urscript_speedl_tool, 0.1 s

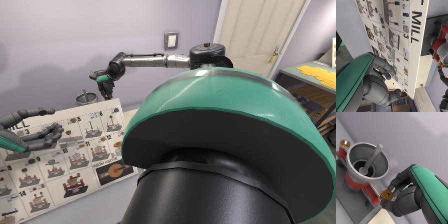R -274 406 611, -3 100 1, -81 -3 59, 19, tips 21 27 125, 18 64 126, 2 56 125, -10 41 64, -22 40 58. L -301 281 303, 53 17 83, 4 -98 18, 30, tips 15 -24 124, 21 -69 126, 4 -69 125, -12 -70 122, -28 -72 109. Base. Head -73 38. Camera 565, 3 62 78, 100 -4 0

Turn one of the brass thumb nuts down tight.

speedl(in_tool([0.000, 0.000, 0.000, 0.00, 0.00, 0.00]), a=5) # right
rq_move(184) # right
set_thumb([0.000, 0.000, 0.000]) # right
set_index([0.016, -0.004, 0.001]) # right
set_middle([0.000, 0.000, 0.000]) # right
set_ring([0.000, 0.000, 0.000]) # right
set_little([0.000, 0.000, 0.000]) # right
speedl(in_tool([0.000, 0.000, 0.000, 0.00, 0.00, 0.00]), a=5) # left
rq_move(176) # left
set_thumb([0.000, 0.000, 0.000]) # left
set_index([0.000, 0.000, 0.000]) # left
set_middle([0.000, 0.000, 0.000]) # left
set_ring([0.000, 0.000, 0.000]) # left
set_little([0.000, 0.000, 0.000]) # left
set_base([0.000, 0.000, 0.00])
set_head([0.00, 0.00])
